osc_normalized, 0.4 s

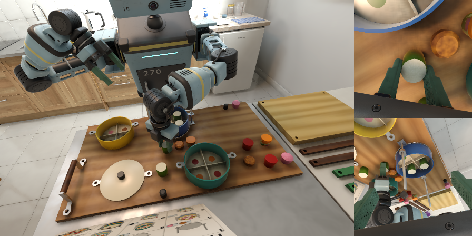R 353 -184 1137, 16 49 -85, -95 31 0, 110. L 550 -42 905, -1 0 -100, 70 71 -1, 32. Base. Camera 973 -30 1410, -75 8 -66, 16 98 -7

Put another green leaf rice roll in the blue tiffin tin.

[0.000, 0.000, 0.000, 0.000, 0.000, 0.000, -1.00, -0.080, 0.004, 0.269, 0.000, 0.000, 0.000, 0.43, 0.000, 0.000, 0.000]
